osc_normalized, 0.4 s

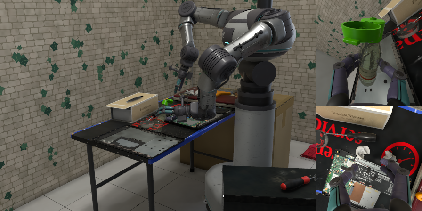R 265 -235 113, 32 -12 -94, -37 -93 0, 38, tips 0 -26 96, 8 24 97, -8 24 97. L 373 50 90, 88 -42 -23, -44 -53 -72, 26, tips 0 19 96, 8 -18 96, -8 -19 96. Camera 496 1155 448, -10 -96 -28, -99 11 -4

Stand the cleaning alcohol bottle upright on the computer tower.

[0.000, 0.000, 0.000, 0.000, 0.000, 0.000, 0.05, 0.000, 0.000, 0.000, 0.000, 0.000, 0.000, 0.000, 0.000, 0.000, -0.416, 0.428, 0.002, -0.402, 0.226, 0.081, 0.75, 0.000, 0.025, 0.010, 0.000, -0.012, 0.006, 0.000, -0.014, 0.007]
